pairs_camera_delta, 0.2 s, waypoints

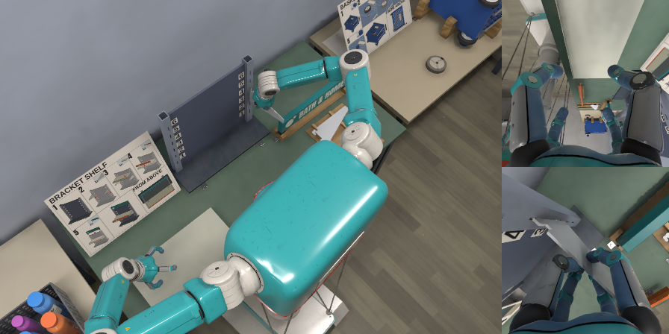R 40 -239 1885, -10 21 97, 62 78 -10, 0, tips 0 -3 121, 11 0 121, 0 4 121, -6 0 123. L -285 314 1555, 37 11 92, -93 3 37, 80, tips 0 47 124, 47 0 123, 0 -47 123, -47 0 123. Base. Camera 1788, 1 -45 -89

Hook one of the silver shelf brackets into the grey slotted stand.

R: position x=-1 y=+2 z=+4 grip=+1 thumb thumb_x=+0 thumb_y=+27 thumb_z=-26 index index_x=-37 index_y=+0 index_z=-38 middle middle_x=+0 middle_y=-37 middle_z=-44 ring ring_x=+40 ring_y=+0 ring_z=-47 | L: position x=+0 y=+0 z=+0 grip=+1 thumb thumb_x=+0 thumb_y=+0 thumb_z=+0 index index_x=+0 index_y=+0 index_z=+0 middle middle_x=+0 middle_y=+0 middle_z=+0 ring ring_x=+0 ring_y=+0 ring_z=+0 | base forward=+0 left=+0 turn_left=+0.0
